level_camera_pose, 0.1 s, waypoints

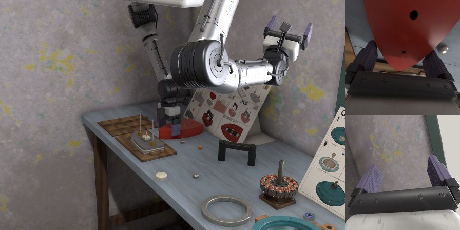R 347 182 1262, 45 -62 64, 86 12 -49, 94. L -9 660 1653, 0 100 0, 56 0 -83, 94. Base. Camera 696, 0 34 94, 100 -1 0
R587545565545438564586512451094 L498665663500600500556500417094 B500500500

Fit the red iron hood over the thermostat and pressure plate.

L498667664500600500557500418094 B500501500
